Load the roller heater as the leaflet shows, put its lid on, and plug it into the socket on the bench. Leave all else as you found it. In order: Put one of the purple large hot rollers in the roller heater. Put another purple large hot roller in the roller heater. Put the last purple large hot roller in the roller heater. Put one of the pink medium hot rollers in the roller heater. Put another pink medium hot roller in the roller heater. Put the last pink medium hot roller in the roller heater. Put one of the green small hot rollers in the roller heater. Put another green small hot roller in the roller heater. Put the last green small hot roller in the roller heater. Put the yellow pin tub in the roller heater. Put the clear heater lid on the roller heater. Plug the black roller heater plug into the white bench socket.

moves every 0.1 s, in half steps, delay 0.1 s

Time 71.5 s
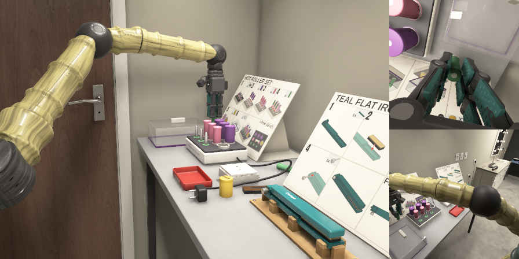C513 R517564602500600500469500595018e416495538

R453448424e435440469
R448464416498502501500e428444467
R447472414e430450466
R450490417e435460469
R457504427e444470475
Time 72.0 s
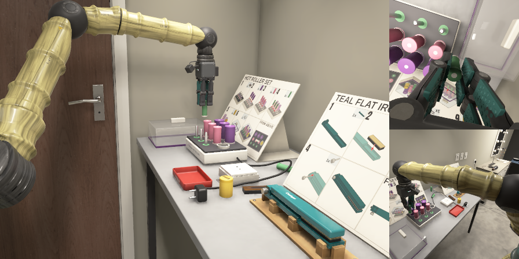C513 R506551583500600501470499595018e399479529

R473520457
R489530483
R497526497
hold
hold
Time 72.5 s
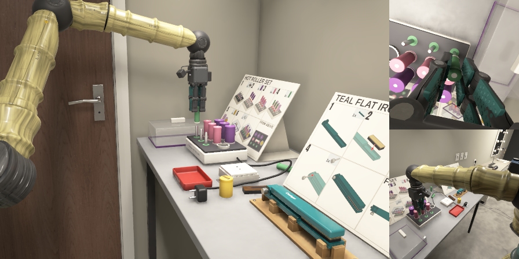C513 R500555573500600500470500595018e391476526

hold
hold
hold
R500500500
hold
hold
